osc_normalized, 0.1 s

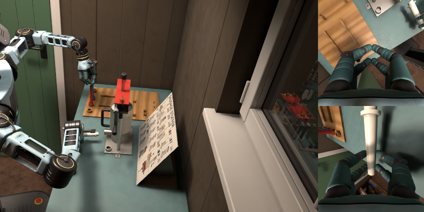R 385 31 833, 17 64 -75, -12 -74 -66, 15, tips 18 -15 131, 19 16 131, -19 17 131, -19 -14 131. L 481 283 987, 21 -26 -94, -77 -64 1, 0, tips 19 8 131, 19 -5 130, -19 -6 130, -19 7 130. Base. Camera 263 -1161 1870, 34 75 -57, 94 -33 13

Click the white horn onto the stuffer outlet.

[0.048, 0.026, 0.002, 0.010, 0.013, -0.016, 1.00, 0.000, 0.000, 0.000, 0.000, 0.000, 0.000, 0.000, 0.000, 0.000, 0.000, 0.000, 0.000, 0.000, 0.000, 0.000, 0.000, 0.000, 0.000, 1.00, 0.000, 0.000, 0.000, 0.000, 0.000, 0.000, 0.000, 0.000, 0.000, 0.000, 0.000, 0.000, 0.000, 0.000, 0.000]
